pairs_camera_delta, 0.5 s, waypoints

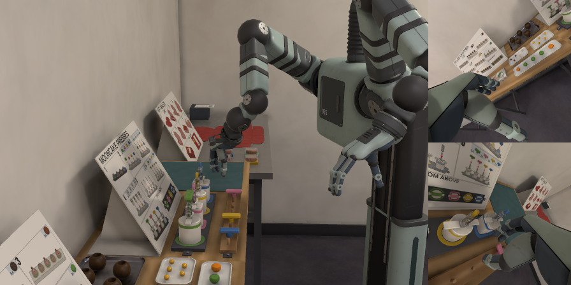R 16 85 1571, 1 97 26, -44 -23 87, 34, tips 13 16 105, 20 63 106, 5 63 106, -8 33 55. L 276 83 1012, 2 96 27, 97 -8 23, 81, tips 13 10 103, 18 -89 104, 3 -89 105, -11 -90 102. Base. Camera 625, -2 -96 -26

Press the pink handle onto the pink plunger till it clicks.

R: position x=+49 y=+45 z=+129 rotation rx=+0.9 ry=+30.3 rz=+8.1 grip=+1 thumb thumb_x=+0 thumb_y=+0 thumb_z=+0 index index_x=+0 index_y=+0 index_z=+0 middle middle_x=+0 middle_y=+1 middle_z=+0 ring ring_x=+0 ring_y=+0 ring_z=+0 | L: position x=+0 y=+0 z=+0 | base forward=+0 left=+0 turn_left=+0.0
